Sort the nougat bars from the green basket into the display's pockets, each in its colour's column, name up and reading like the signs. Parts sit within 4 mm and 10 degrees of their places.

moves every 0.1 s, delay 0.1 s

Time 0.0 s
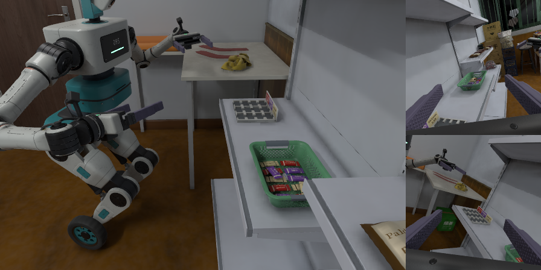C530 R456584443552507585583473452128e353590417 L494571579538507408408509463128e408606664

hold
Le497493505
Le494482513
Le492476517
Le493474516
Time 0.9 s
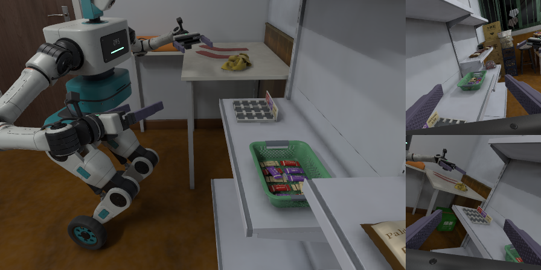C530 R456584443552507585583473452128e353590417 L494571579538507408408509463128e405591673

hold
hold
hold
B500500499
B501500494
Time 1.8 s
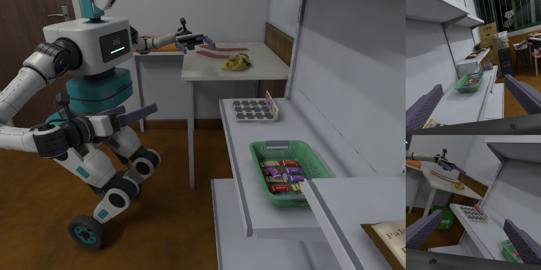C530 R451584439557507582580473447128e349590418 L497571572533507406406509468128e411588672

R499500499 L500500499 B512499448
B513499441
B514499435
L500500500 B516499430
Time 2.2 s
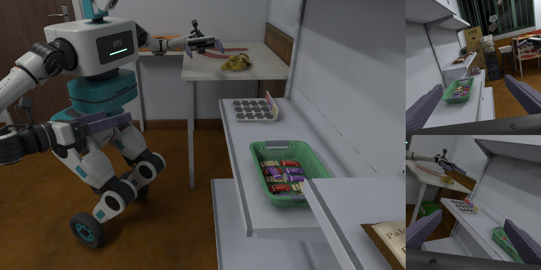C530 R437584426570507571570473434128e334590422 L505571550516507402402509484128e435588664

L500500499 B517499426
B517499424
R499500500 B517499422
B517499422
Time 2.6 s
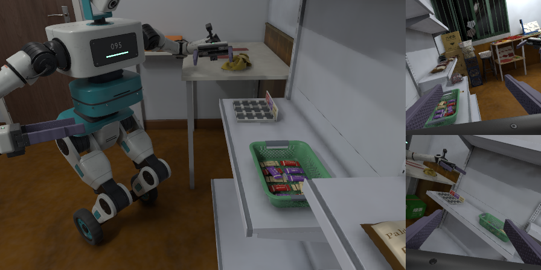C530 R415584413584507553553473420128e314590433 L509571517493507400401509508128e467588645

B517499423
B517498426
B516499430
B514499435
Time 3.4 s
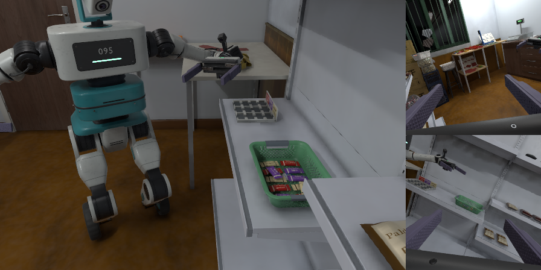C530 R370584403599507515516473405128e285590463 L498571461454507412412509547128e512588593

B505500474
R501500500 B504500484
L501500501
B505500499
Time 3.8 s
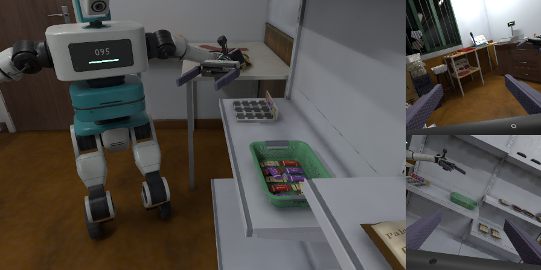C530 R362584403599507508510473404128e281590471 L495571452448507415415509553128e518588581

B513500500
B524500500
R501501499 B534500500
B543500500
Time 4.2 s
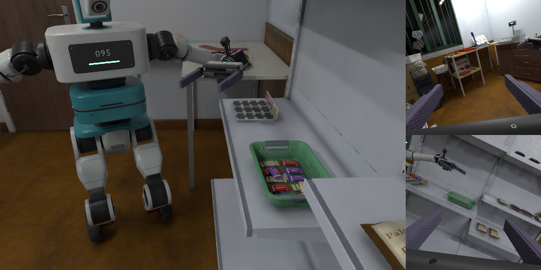C530 R365584397599507508510473404128e283590466 L498571446448507415415509552128e520589576

B550500500
B555500500
B560500500
B564500500
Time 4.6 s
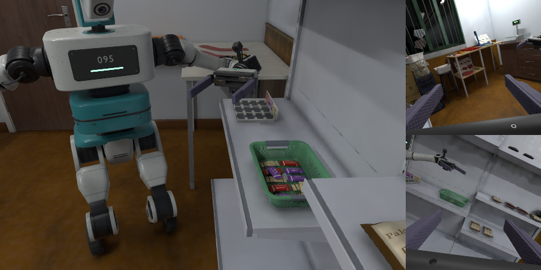C530 R374584375599507508510473404128e291590446 L506571425448507415415509552128e528588556

B566500500
B567500500
B566500501
B563500501
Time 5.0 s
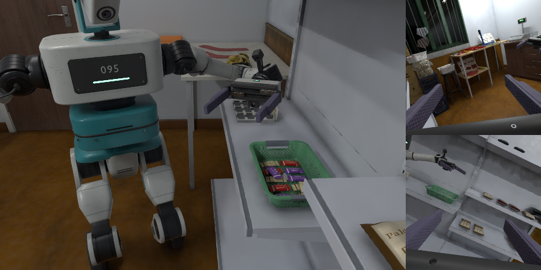C530 R386584348599507508510473404128e302590419 L518571397448507415415509552128e540588529

B559500500
B555500500
B549500500
B541500500
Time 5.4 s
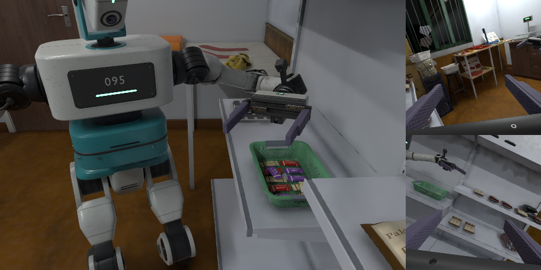C530 R396584324599507509510473404128e313590394 L528571374448507415415509552128e550588505

B532500500
B523500500
B513500500
B504500501
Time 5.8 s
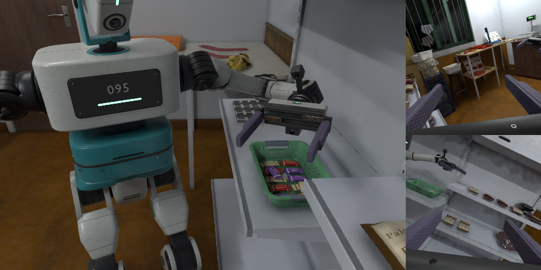C530 R401584312599507509510473404128e318590380 L533571361448507415415509552128e556588491

B500500506
B500500515
B500500525
B500500534
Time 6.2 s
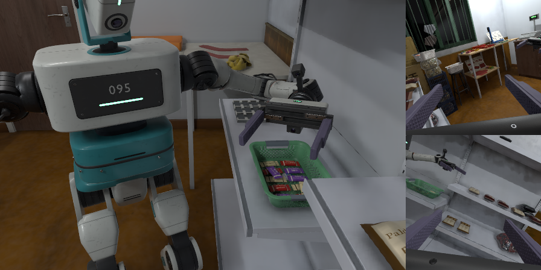C530 R405584311599507512513473405128e320590376 L535571364451507413414509550128e555588492

R501500500 L500500501 B500500542
B501500550
B501500557
L501500501 B500500563
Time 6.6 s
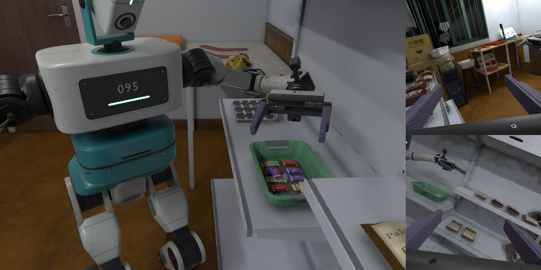C530 R423584307596507526526473407128e329590362 L544571379463507407408509537128e547589507

B500500569
B500500573
R501500500 B500500576
B500500578
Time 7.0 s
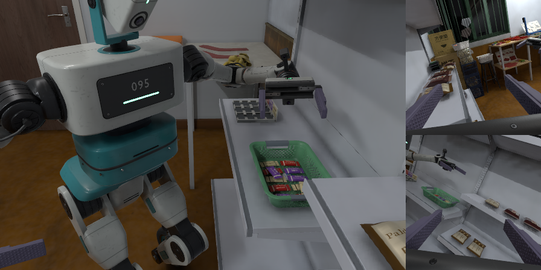C530 R451584307589507546546473415128e347590340 L554571404484507401402509516128e529589528

R500500500500500500500 B500500579
B500500579
B500500577
B500500575
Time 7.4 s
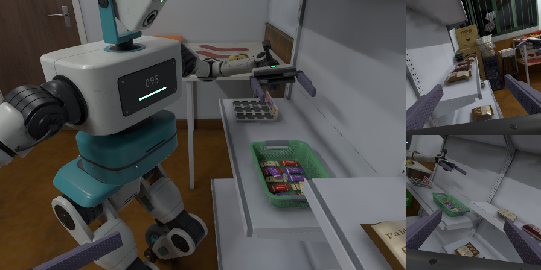C530 R482584314575507566565473429128e373590321 L559571433509507401401509492128e504589548

B500500571
B500500567
B500500561
B500500555
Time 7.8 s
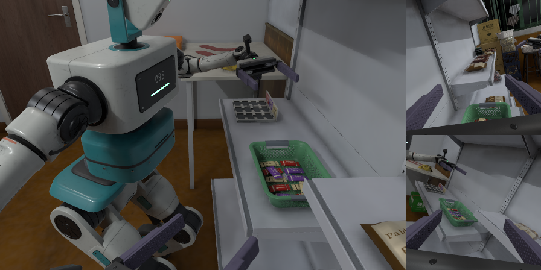C530 R507584327559507581579473445128e400590310 L556571459530507405405509471128e478589560

L500500499 B500500547
B500500539
R499500499 B500500531
B500500522
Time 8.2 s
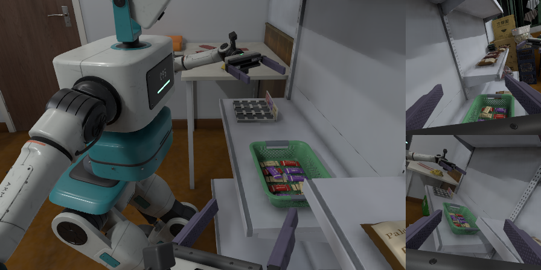C530 R522584337547507588586473456128e419590305 L552571475543507410410509458128e459589564

L500500499 B500500512
R500500499
L500500499
hold
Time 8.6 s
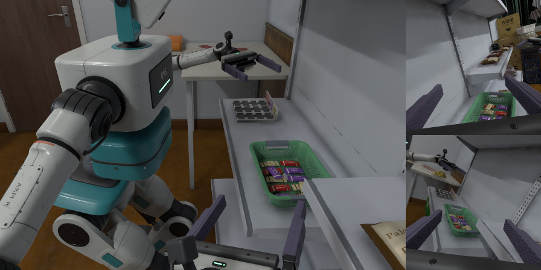C530 R524584340544507589587473459128e425590305 L551571479546507411411509455128e453589565

hold
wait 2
L501501500501499499500
L503502501
L505503501502498498500
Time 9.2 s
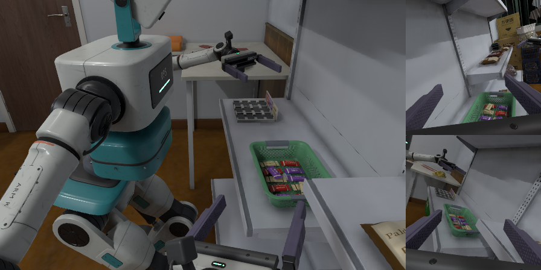C530 R524584340544507589587473459128e424590305 L551571479546507412411510455128e453589565

L507504502503497496500e502505498
L509505502504496495500e502508497
L511506503505496494500e502507497
L511506503506495493500e502506497
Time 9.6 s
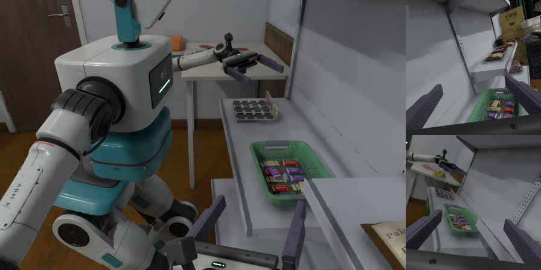C530 R524584340544507589587473459128e424590305 L554573479550508414414517452128e454590565

L513506504506494493500e502507497
L515505504507494491500e504507497
L516504504507494490500e504508496
L517502504508493489500e504509496
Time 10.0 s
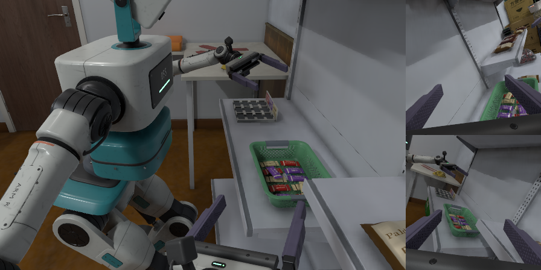C530 R524584340544507589587473459128e424590305 L560576481558510419421532447128e455593563

L517500504509492488500e505510495
L518498504509492486500e506510495
L518495504509492484500e507511494
L518492503510492483500e508511494
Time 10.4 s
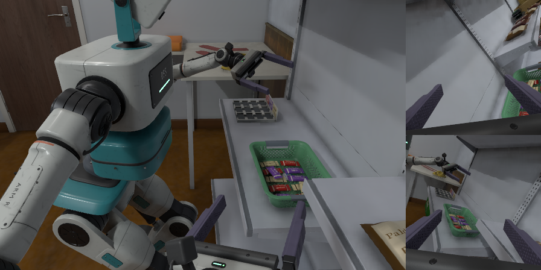C530 R524584340544507589587473459128e424590305 L568576482568507427436553445128e458598561

L517487502511492481500e510510493
L517481500512492478500e511510493
L515475498513492474500
L512469496515491470500
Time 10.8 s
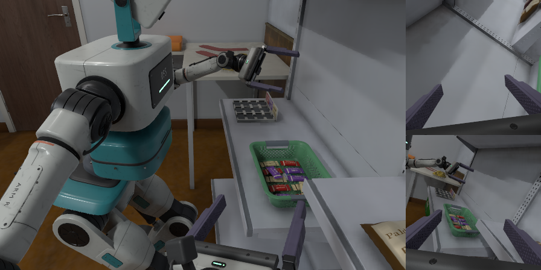C530 R524584340544507589587473459128e424590305 L576570483577496437462577449128e463602558

L508464493517491467500e517507494
L502459489519491464500e518503496
L494456486520490461500e518503495
L486455483521490459500
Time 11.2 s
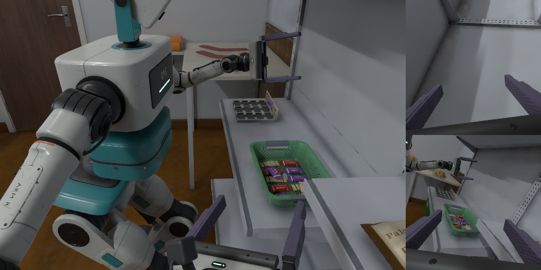C530 R524584340544507589587473459128e424590305 L579554480577472443513595470128e470605555

L478457481522489456500
L470461479523488454500
L463468475523487452500
L457477471523487451500e513500495
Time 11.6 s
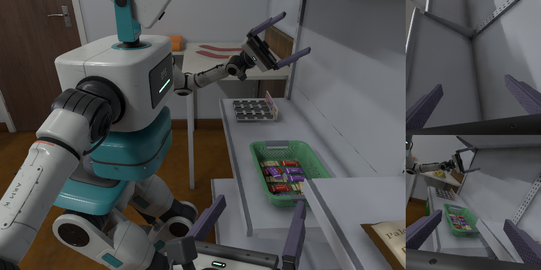C530 R524584340544507589587473459128e424590305 L570535471558444441573568507128e478606553

L453488467523488452500e513500495
L451499464522490452500e513500496
L452509462521492454500e514500495
L455519462520493456500e513499494
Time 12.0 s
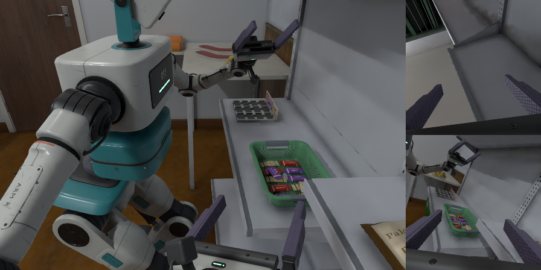C530 R524584340544507589587473459128e424590305 L549529457522435427593493535128e483607550

L458527463520495457500e513499494
L464535465520496459500e514499494
L470543468520497460500e514499494
L477549472520498461500e514498493
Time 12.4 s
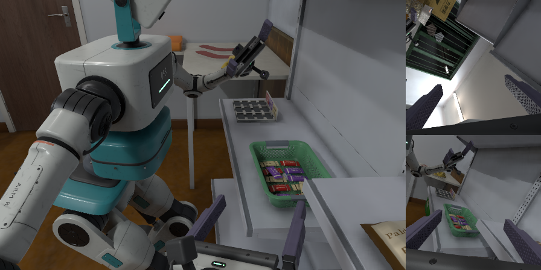C530 R524584340544507589587473459128e424590305 L530540441492455411562428530128e489607547

L485552476520499463500e514497493
L492555480520499464500e513497494
L499556485521500465500e513497494
L506555491521500467500e513496494
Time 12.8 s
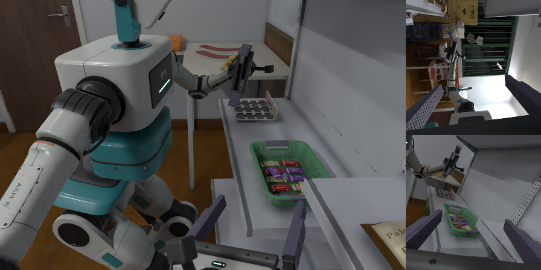C530 R524584340544507589587473459128e424590305 L523563430478493403509401505128e495607544

L512553496520500469500e512496495
L517549501520500471500e512496494
L521545505520500473500e511496494
L525541509520500475500e511495494
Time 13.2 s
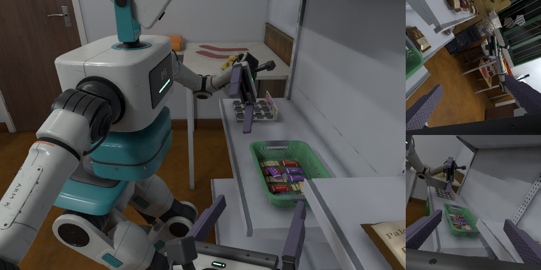C530 R524584340544507589587473459128e424590305 L527587427484532407461411476128e500606541

L527535512519500477500e511495494
L528530514519500479500e510496494
L528525516518500480500e509496494
L528520517517499482500e508496496
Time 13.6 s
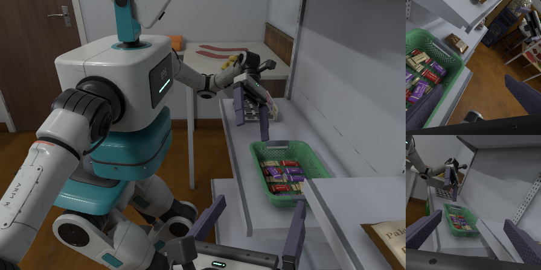C530 R524584340544507589587473459128e424590305 L539603432501561421433441454128e505604538

L527516518515499485500e508496496
L524512517514499487500e507497496
L522509516513499488500e507497496
L520506515511499489500e505497497
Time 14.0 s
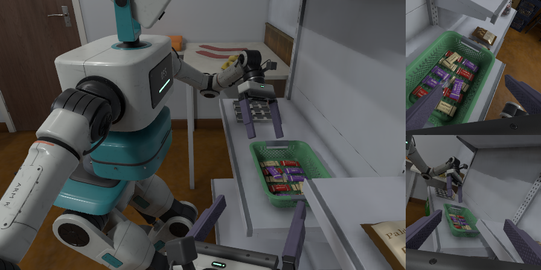C530 R524584340544507589587473459128e424590305 L551610440518575437423471444128e508602536

L518504514510498491500e504498497
L515502513509498492500e504498497
L512502510507499494500e503498498
L509501508505499496500e503498499
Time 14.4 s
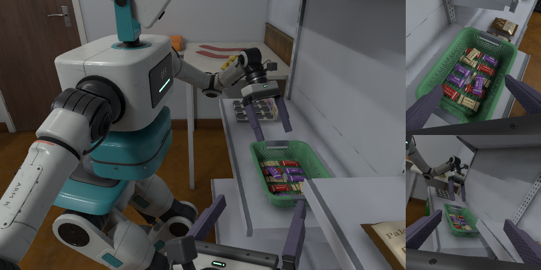C530 R524584340544507589587473459128e424590305 L559612446531581450421492439128e510601534

L506500505504499497500e502499499
L503500503e501500499
L501500501
L500500500500500500500
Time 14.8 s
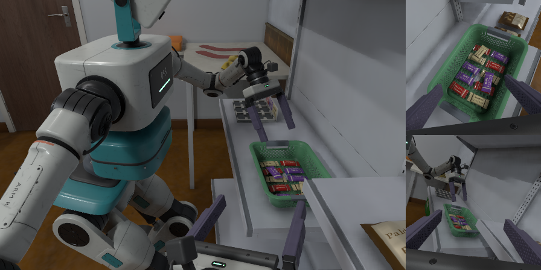C530 R524584340544507589587473459128e424590305 L562613448535582455421500438128e511601534

L500500500
hold
L500501499500501500500
L499506493501504500500
L497512485501508501500
L496516480502512501500
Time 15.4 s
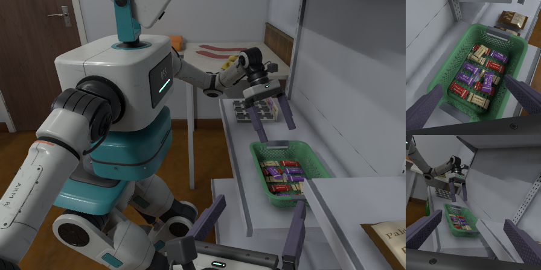C530 R524584340544507589587473459128e424590305 L562614447534582454420500440128e511601533

L496519479503514501460
L496521480502515501460
L497522482502515501460
L497521487502513501500
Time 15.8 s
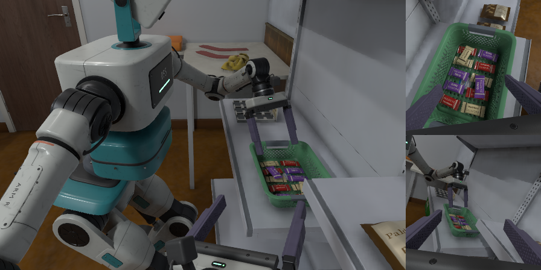C530 R524584340544507589587473459128e424590305 L560622438523584451409500458128e513603528

L498519492502510501500
L499512497501505500460
L500504499500501500460
L500500500500500500460
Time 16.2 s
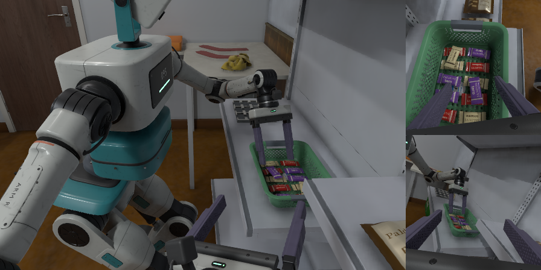C530 R524584340544507589587473459128e424590305 L559630434514586451404500472088e514604525

L500500500500500500460
L500500500500500500471
hold
hold
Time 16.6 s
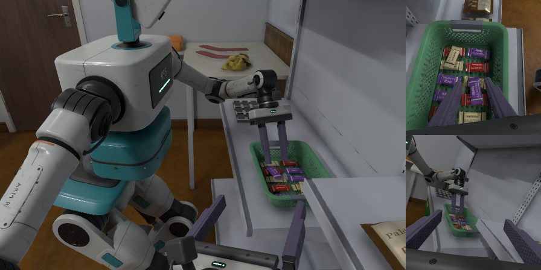C530 R524584340544507589587473459128e424590305 L559630434514586451404500473048e514604525

hold
hold
L500509500500499500500
L501519500
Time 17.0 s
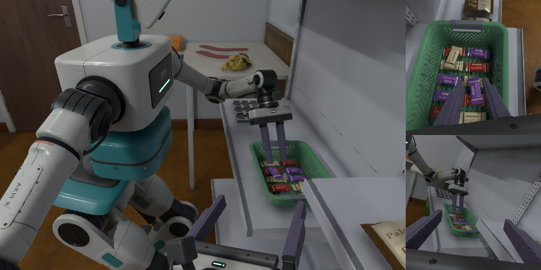C530 R524584340544507589587473459128e424590305 L559630434514586451404500473038e514604525

L501521500500499500500
L500517500
L500513500
L500509500
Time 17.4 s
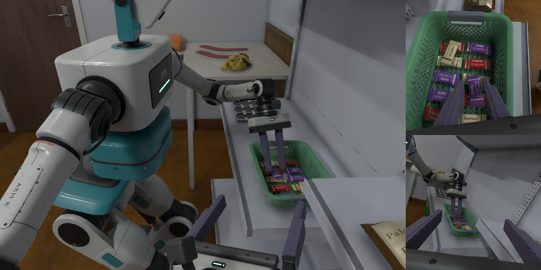C530 R524584340544507589587473459128e424590305 L559638434515586451404500471038e511607526

L500504500
hold
hold
L500500500500500500486
hold
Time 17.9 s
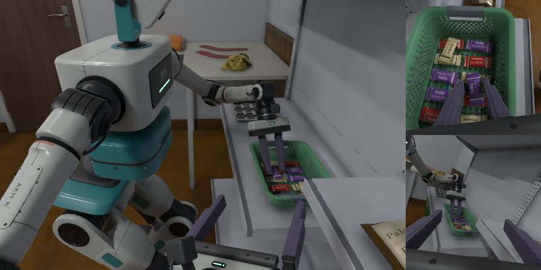C530 R524584340544507589587473459128e424590305 L559640434515586451404500471038e510608526

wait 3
L500500500500500500495
hold
hold
L500492500
L500484502500499500500
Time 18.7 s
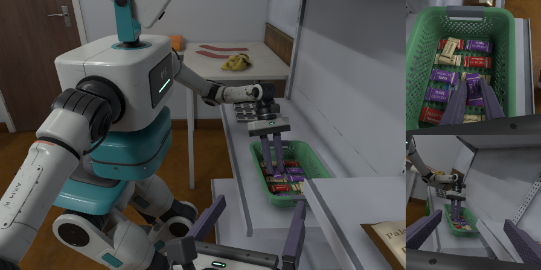C530 R524584340544507589587473459128e424590305 L559640434515586451404500471027e510608526

L501477509500495500500
L502473517500491501500e501494508
L502476522500486502500
L502482525499483502500
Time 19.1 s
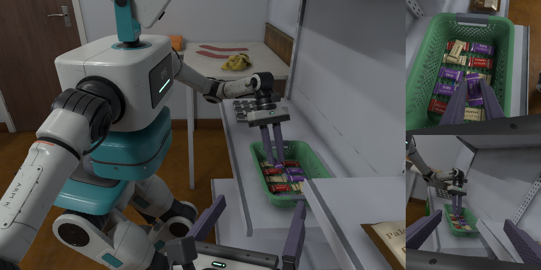C530 R524584340544507589587473459128e424590305 L560631438518586452407500464027e512605528

L503486527499482501500
L503490528499482501500
L502492528499482502500
L502494529499481502500
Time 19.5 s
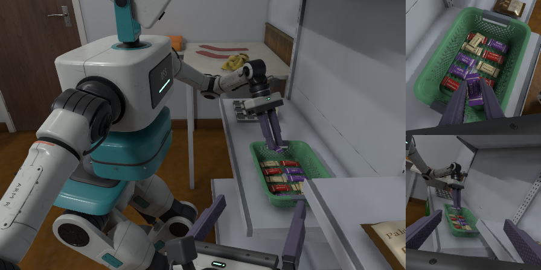C530 R524584340544507589587473459128e424590305 L561624450529586457420497440027e508603535

L503495530499481501500
L502496529499482501500
L502497529499482501500
L502498530499482501500
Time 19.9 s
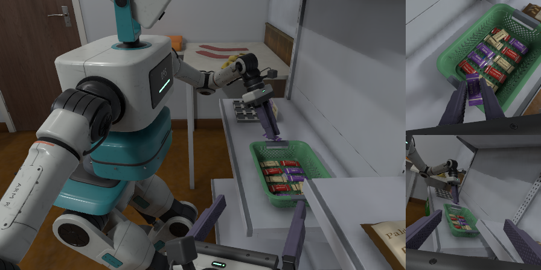C530 R524584340544507589587473459128e424590305 L562622463538585465440494420027e503601542

L502499531499482501500
L502499530499481501500e488499509
L502499530499481501500
L502499530499482501500
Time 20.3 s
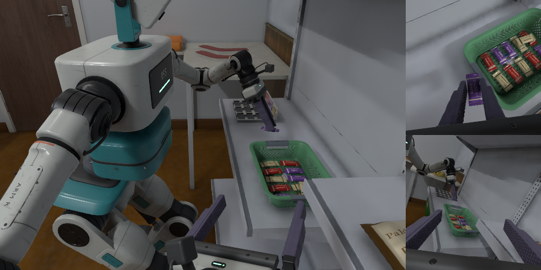C530 R524584340544507589587473459128e424590305 L563621476546585475465491407027e497600548

L502500530498482501500
L502500530498481500500
L502500530499481500500
L502500530499482500500
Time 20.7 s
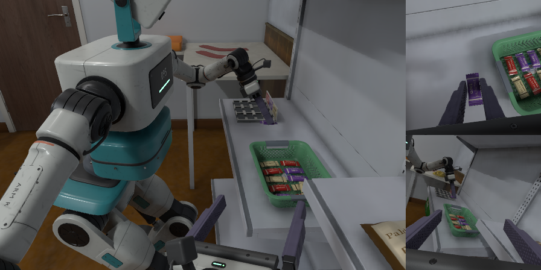C530 R524584340544507589587473459128e424590305 L564621490550585486493488401027e491598553

L503501530499482500500
L502501530499482500500
L502501531499481500500
L502501530499481499500
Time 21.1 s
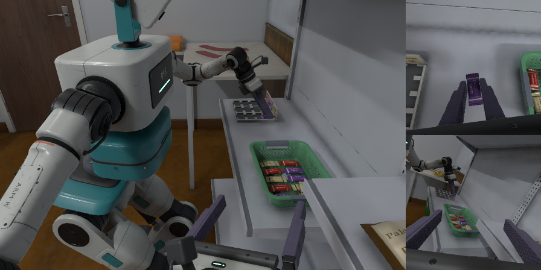C530 R524584340544507589587473459128e424590305 L565621503552585499521486403027e487596556

L503502530499482499500
L503502530499482499500e495495505
L503502530499481499500e497490507
L503502530499481499500e498490506
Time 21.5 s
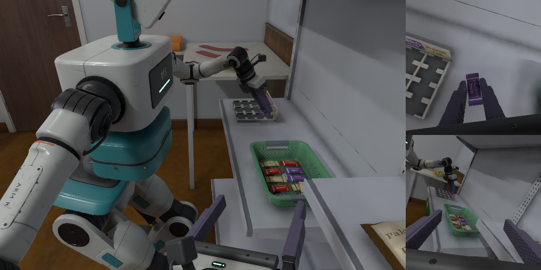C530 R524584340544507589587473459128e424590305 L567622517552585512547483413027e484595558

L503502530499482499500e498487507
L503503530499482499500e498488506
L504503529499482499500
L504503529499481499500e502495502
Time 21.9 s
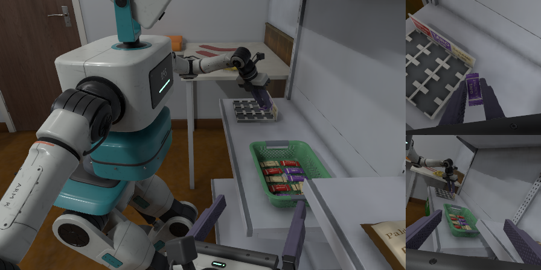C530 R524584340544507589587473459128e424590305 L568623530548584525570481431027e483590561

L504504530499481499500e503491503
L503504530499482499500e502494502
L504505529499482498500e503494501
L504505529500482498500e505496500
